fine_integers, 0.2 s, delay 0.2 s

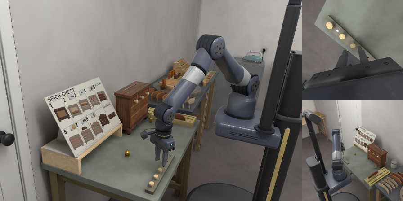R 341 453 83, 0 0 -100, 87 -50 0, 34. Base. Camera 75 1302 685, 34 -88 -35, -92 -38 5
34105,45270,8259,27178,15678,-27,3374,0,0,0

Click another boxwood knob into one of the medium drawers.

34189,45252,7780,27230,15679,12,3374,17,-1,1
